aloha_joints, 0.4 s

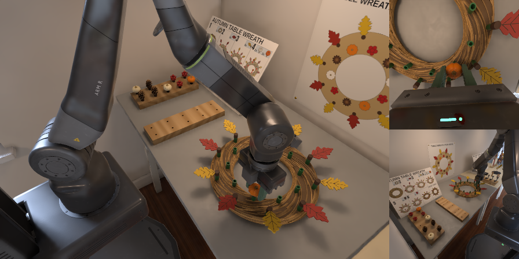R joints 36 38 96 1 43 -28, 408 -327 76, 3 0 -100, -16 -99 -1, 35. Torso joints 425. Base. Camera 71 -503 618, 46 58 -67, 77 -64 -3
[0.620, 0.665, 1.679, 0.025, 0.755, -0.481, 0.32, 0.425, 0.000, 0.000, 0.000]

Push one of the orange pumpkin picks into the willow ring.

[0.620, 0.664, 1.678, 0.026, 0.756, -0.481, 0.45, 0.425, 0.000, 0.000, 0.000]
